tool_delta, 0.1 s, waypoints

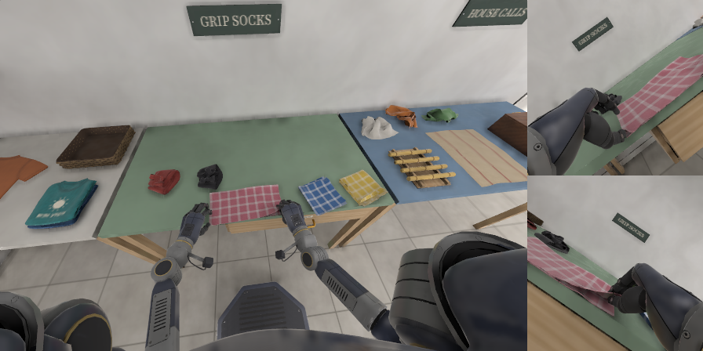R 69 665 348, -28 67 69, -21 -74 64, 0, tips 15 43 124, 22 52 126, 6 49 126, -12 47 121, -28 49 109. L -221 658 294, 12 81 58, -8 59 -80, 42, tips 15 -23 125, 21 -69 125, 4 -91 125, -12 -91 122, -26 -86 110. Base. Camera 1491, 0 79 61, 100 0 0

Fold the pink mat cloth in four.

R500500500500500500501t504533482i497478490m499491495r500501500l500500500 L500499500501500500499t500501500i500499500m500500500r500500500l499493498 B500500500
